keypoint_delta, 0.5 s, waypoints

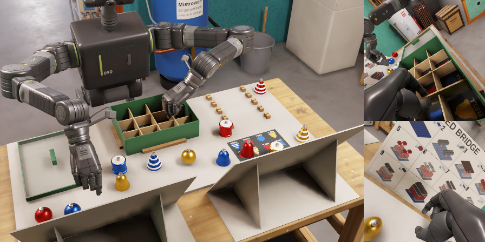R -252 889 809, 1 100 -4, 38 -4 -93, 17, tips 15 25 124, 15 69 126, 7 43 74, -10 41 66, -21 39 60. L -50 925 1177, -13 99 -5, 86 13 50, 0, tips 15 -38 124, 17 -51 126, 6 -45 63, -10 -43 56, -22 -42 51. Base. Camera 1852, -1 63 78, 100 1 0

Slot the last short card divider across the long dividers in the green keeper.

R500500500501499496498500504i500500500m500500500r500500500l501500499 L505505496492500504492499505t501491497i501508497m500500500r500500500l500500500
